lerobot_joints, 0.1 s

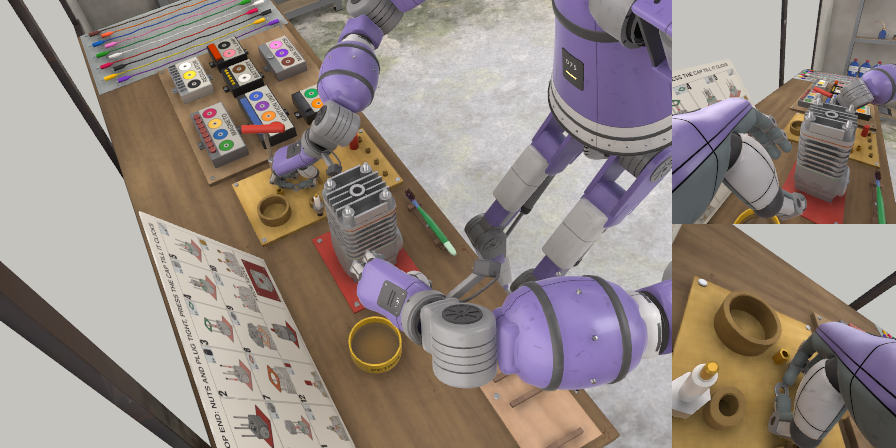R joints 61 41 -67 96 12 -82 84, 509 -236 -6, -4 -12 -99, 87 -50 3, 5, tips 18 32 106, 19 60 107, 6 44 67, -10 41 60. L joints 77 54 -55 81 123 -71 -27, 488 178 214, -40 -48 -78, -64 76 -13, 49, tips 15 -15 124, 24 -78 126, 6 -79 125, -10 -41 66. Torso joints 466. Base. Camera 678 537 891, -18 -57 -80, -89 43 -11
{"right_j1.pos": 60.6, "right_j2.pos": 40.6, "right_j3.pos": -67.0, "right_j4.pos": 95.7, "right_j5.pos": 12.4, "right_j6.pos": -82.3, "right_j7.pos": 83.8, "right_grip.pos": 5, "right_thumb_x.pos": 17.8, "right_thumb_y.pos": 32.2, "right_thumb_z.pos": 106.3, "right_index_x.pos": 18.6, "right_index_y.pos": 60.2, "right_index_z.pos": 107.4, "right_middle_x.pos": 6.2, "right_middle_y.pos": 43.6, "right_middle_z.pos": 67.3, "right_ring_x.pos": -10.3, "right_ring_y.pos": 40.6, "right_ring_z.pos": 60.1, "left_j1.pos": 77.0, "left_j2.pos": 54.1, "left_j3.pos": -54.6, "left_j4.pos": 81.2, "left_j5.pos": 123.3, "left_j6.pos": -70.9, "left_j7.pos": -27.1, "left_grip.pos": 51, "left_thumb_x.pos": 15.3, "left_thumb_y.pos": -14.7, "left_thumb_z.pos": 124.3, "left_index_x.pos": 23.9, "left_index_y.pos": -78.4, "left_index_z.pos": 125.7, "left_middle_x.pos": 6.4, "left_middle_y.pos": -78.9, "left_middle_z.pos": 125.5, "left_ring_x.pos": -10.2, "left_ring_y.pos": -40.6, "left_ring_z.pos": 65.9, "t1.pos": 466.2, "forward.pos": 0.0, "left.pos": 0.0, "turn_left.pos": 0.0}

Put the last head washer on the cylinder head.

{"right_j1.pos": 60.7, "right_j2.pos": 40.9, "right_j3.pos": -66.8, "right_j4.pos": 96.5, "right_j5.pos": 12.6, "right_j6.pos": -83.0, "right_j7.pos": 83.8, "right_grip.pos": 0, "right_thumb_x.pos": 18.2, "right_thumb_y.pos": 35.3, "right_thumb_z.pos": 104.5, "right_index_x.pos": 19.3, "right_index_y.pos": 55.6, "right_index_z.pos": 105.6, "right_middle_x.pos": 6.2, "right_middle_y.pos": 43.5, "right_middle_z.pos": 64.8, "right_ring_x.pos": -10.3, "right_ring_y.pos": 41.0, "right_ring_z.pos": 58.4, "left_j1.pos": 77.0, "left_j2.pos": 54.1, "left_j3.pos": -54.6, "left_j4.pos": 81.3, "left_j5.pos": 123.3, "left_j6.pos": -70.8, "left_j7.pos": -27.0, "left_grip.pos": 51, "left_thumb_x.pos": 15.3, "left_thumb_y.pos": -14.2, "left_thumb_z.pos": 124.3, "left_index_x.pos": 23.9, "left_index_y.pos": -78.4, "left_index_z.pos": 125.7, "left_middle_x.pos": 6.4, "left_middle_y.pos": -78.9, "left_middle_z.pos": 125.6, "left_ring_x.pos": -10.2, "left_ring_y.pos": -40.8, "left_ring_z.pos": 65.3, "t1.pos": 466.0, "forward.pos": 0.0, "left.pos": 0.2, "turn_left.pos": 0.0}
